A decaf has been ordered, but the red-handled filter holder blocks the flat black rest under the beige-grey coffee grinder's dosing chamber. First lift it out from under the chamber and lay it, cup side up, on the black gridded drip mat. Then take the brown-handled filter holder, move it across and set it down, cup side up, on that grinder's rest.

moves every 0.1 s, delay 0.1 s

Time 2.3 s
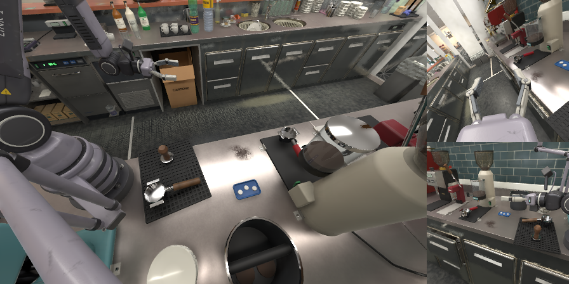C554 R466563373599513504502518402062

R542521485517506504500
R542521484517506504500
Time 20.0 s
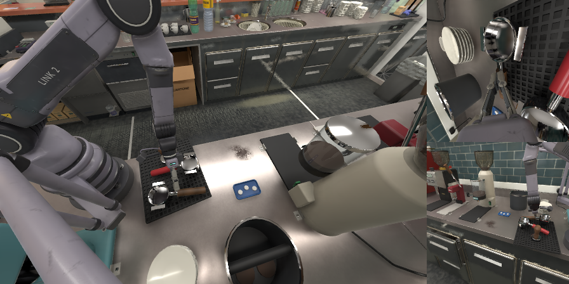C554 R467619291511577437453560565000

hold
hold
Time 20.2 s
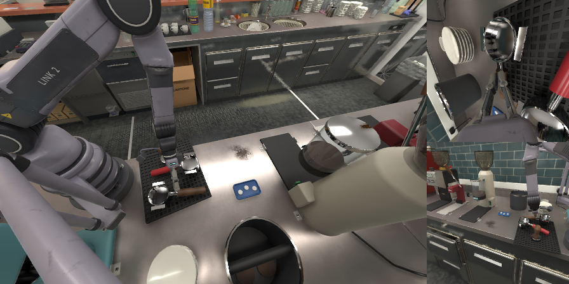C554 R467619291511577437453560565002

hold
hold
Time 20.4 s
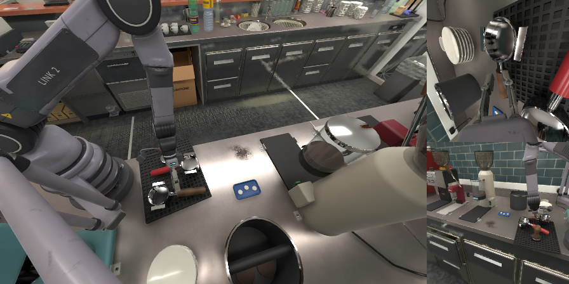C554 R467619291511577437453560565021

hold
hold
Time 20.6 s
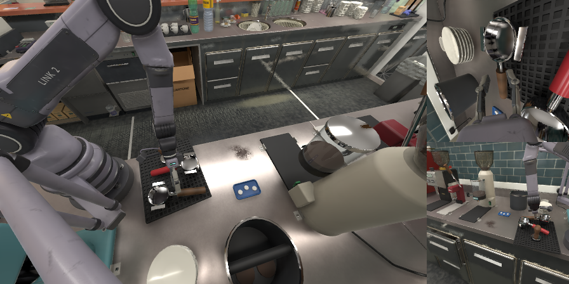C554 R467619291511577437453560565039

hold
hold
R500501501500503500500
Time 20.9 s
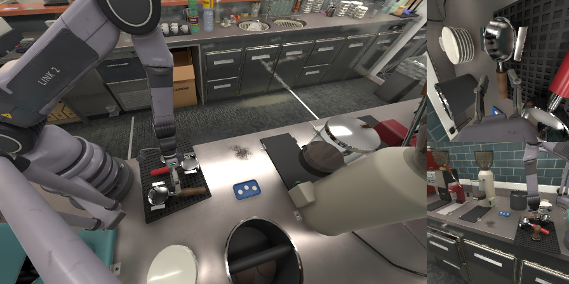C554 R467619291511577437453560565040

R501503501500506500500
R502506500500509500500
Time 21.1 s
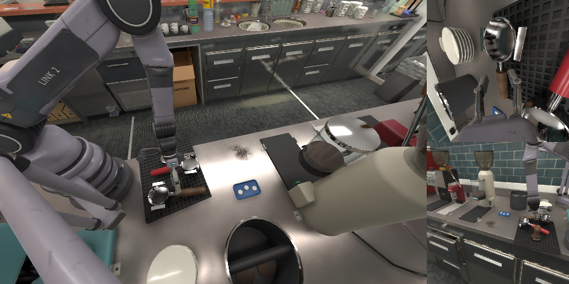C554 R467619292510577437454560566040

R501509499501511499500
R501510497501510499500
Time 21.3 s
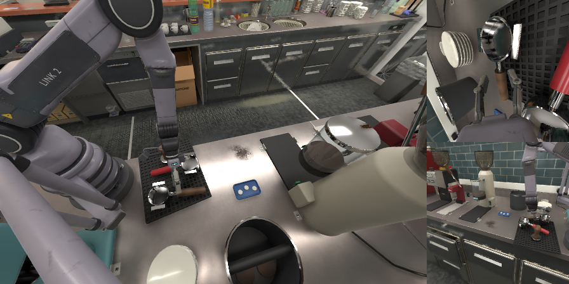C554 R468620292506577436459560568040

R500510494500507500500
R500511492499505501500
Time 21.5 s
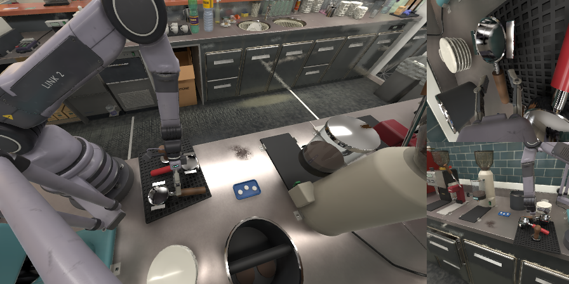C554 R468622291501577436465560572040

R500510492499504501500
R500505495
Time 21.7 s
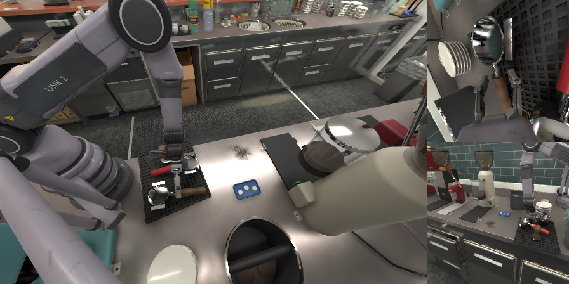C554 R468625289498577436468560573040

R499501498
hold
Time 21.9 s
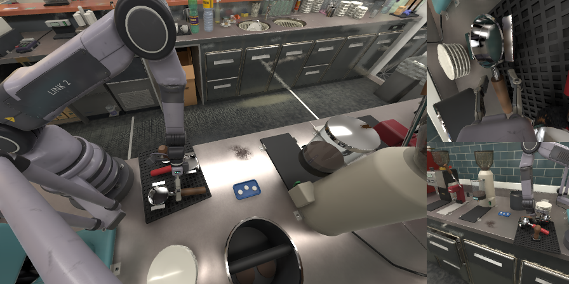C554 R468626288497576435469560573040

hold
R500500500500500500460
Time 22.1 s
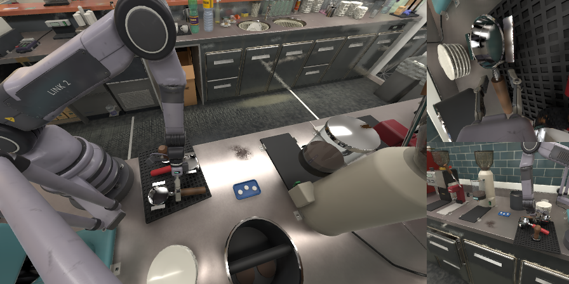C554 R467626288497576435469560573040

hold
hold
